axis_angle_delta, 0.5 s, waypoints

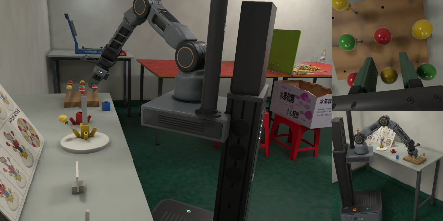R 624 -88 77, 36 32 -87, 65 -76 -1, 41. Base. Camera -281 1031 394, 38 -88 -30, -91 -41 5

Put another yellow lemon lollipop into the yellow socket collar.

position: 0.0 0.0 0.0; rotation: -0.07 -0.77 -0.64 0.1; gripper: 2.4
